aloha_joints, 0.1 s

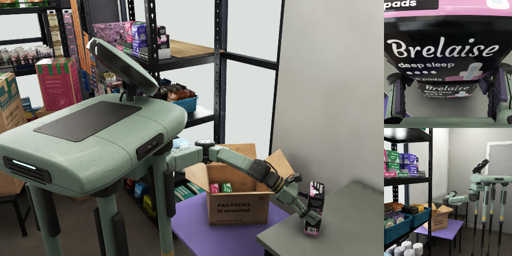R joints 4 78 84 123 139 57 -50, 422 -580 898, 9 -86 -50, -99 -10 0, 86. Torso joints 602. Base. Camera -603 -638 1641, 80 44 -40, 47 -88 -2
[0.071, 1.368, 1.458, 2.140, 2.429, 1.001, -0.872, 0.72, 0.602, 0.000, 0.000, 0.000]

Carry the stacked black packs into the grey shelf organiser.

[0.071, 1.368, 1.459, 2.140, 2.430, 1.001, -0.872, 0.71, 0.602, 0.000, 0.000, 0.000]
